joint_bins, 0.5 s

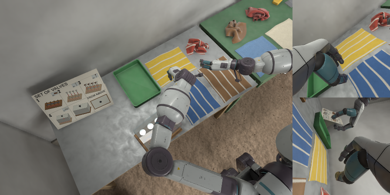R joints 136 64 -107 122 13 -26 36, 807 -174 157, 80 -2 -60, 31 86 40, 39, tips 21 28 153, 30 87 154, 6 88 154. L joints 145 40 -103 104 73 -64 59, 820 81 170, 0 0 -100, -98 18 0, 38, tips 22 -29 153, 30 -87 155, 6 -87 154. Torso joints 290. Base. Camera 386 539 1268, 37 -20 -91, -58 -81 -6

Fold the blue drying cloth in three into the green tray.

137 108 128 123 182 83 148 83 128 129 128 128 128 129 128 128 128 121 129 123 126 125 142 118 79 128 128 128 128 128 128 128 128 128 128 128 128 128
